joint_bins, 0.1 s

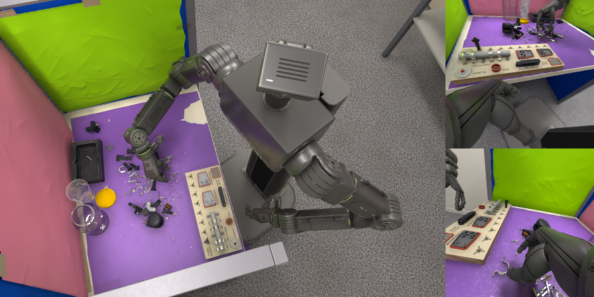R joints -3 37 -19 97 80 -68 -36, 339 -173 51, -40 30 -86, 60 80 0, 20, tips 13 17 104, 13 62 106, 6 37 62, -8 34 55, -17 33 50. L joints -48 41 -17 126 45 -42 19, 120 127 41, -48 -49 -73, -88 30 38, 81, tips 13 10 103, 18 -89 104, 3 -90 105, -11 -90 102, -24 -88 86. Torso joints 806. Base. Camera 457 249 1385, -25 -26 -93, -79 61 4

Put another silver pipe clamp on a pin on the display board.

129 130 126 128 130 130 128 63 128 128 128 128 128 128 128 128 128 128 128 128 128 128 128 128 128 128 128 128 128 128 255 128 128 128 128 128 128 128 128 128 128 128 128 128 128 128 128 128 128 128
